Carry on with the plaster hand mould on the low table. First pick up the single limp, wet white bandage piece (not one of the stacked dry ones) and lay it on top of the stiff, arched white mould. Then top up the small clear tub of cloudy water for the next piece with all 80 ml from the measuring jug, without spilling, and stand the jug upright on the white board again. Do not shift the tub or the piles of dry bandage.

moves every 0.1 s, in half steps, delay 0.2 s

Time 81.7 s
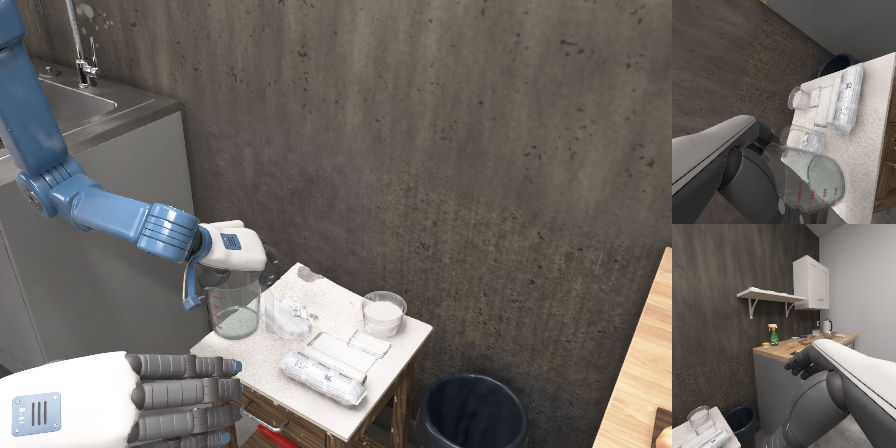C533 R458627370536567565592464486136t521485675i530648677m506649678r482650673l460647646e308587289 L456688493478587545410500456107t522499677i530371678m505369678r482373673l462373655e359649529

L568494495491518494500e513506480
L581494492488522491500
L591492492487524490500
L595492494487526490500
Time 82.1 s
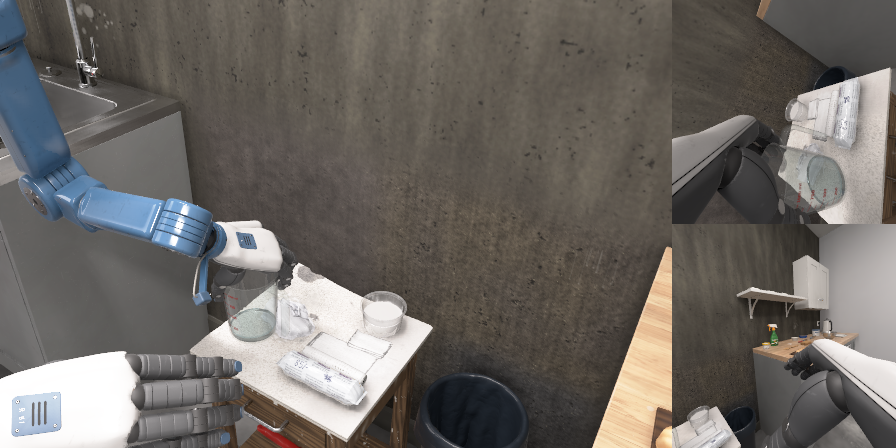C533 R458627370536567565592464486136t521485675i530648677m506649678r482650673l460647646e308588289 L467688492484589543406501465107t522499677i530371678m505369678r482373673l462373655e361650527

L596492496486526488500
L598492495486526488500e549484533
L596492496483526487500e552482536
L598492498483528487500
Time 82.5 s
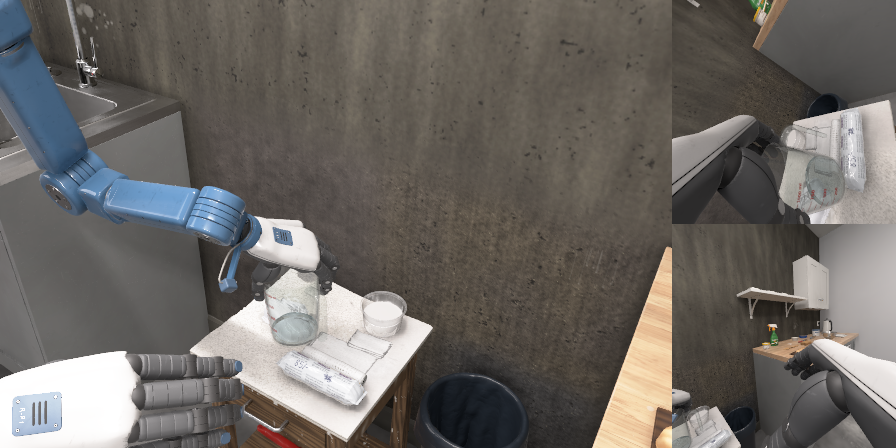C533 R458627370536567565592464486136t521485675i530648677m506649678r482650673l460647646e308588289 L488688490497593537402504483107t522499677i530371678m505369678r482373673l462373655e371648531

L599490499485528486500
L597490500485528486500
L596490502483528487500
L597492503482526486500
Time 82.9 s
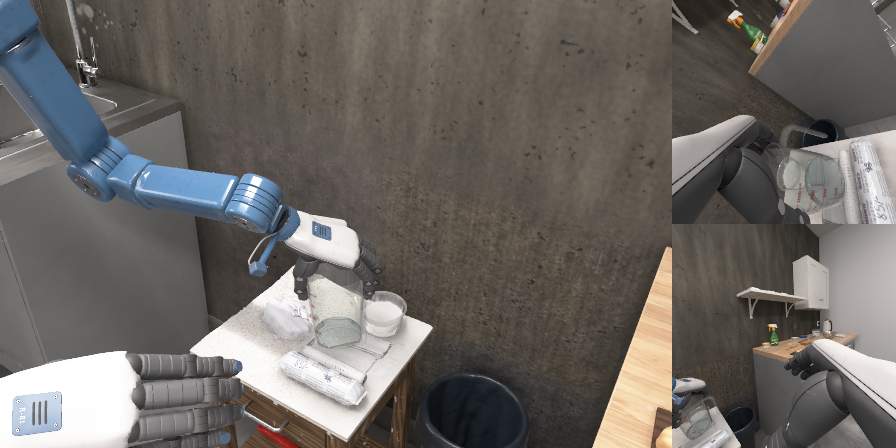C533 R458627370536567565592464486136t521485675i530648677m506649678r482650673l460647646e308588289 L510687489509596527400509502107t522499677i530371678m505369678r482373673l462373655e382644538

L592494507479526485500
L580498511474524485500
L559498516467518485500
L537504520462510486500
